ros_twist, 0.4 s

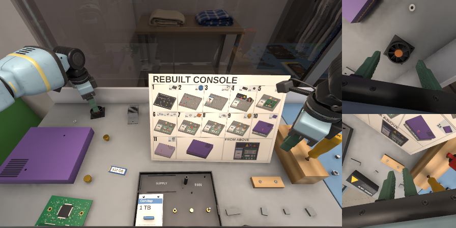R 380 -309 171, 0 0 -100, 72 -69 0, 17. L 644 338 63, -1 0 -100, 82 57 -1, 74. Base. Head 0 48. Camera 161 0 523, 68 0 -74, 0 -100 0

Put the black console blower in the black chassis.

right_twist: {linear: {x: 0.000, y: 0.000, z: 0.000}, angular: {x: 0.00, y: 0.00, z: 0.00}}
right_gripper: {position: 0.017}
left_twist: {linear: {x: 0.001, y: -0.001, z: -0.010}, angular: {x: 0.00, y: -0.01, z: 0.00}}
left_gripper: {position: 0.074}
cmd_vel: {linear: {x: 0.000, y: 0.000}, angular: {z: 0.000}}
head: {pan: 0.00, tilt: 0.00}
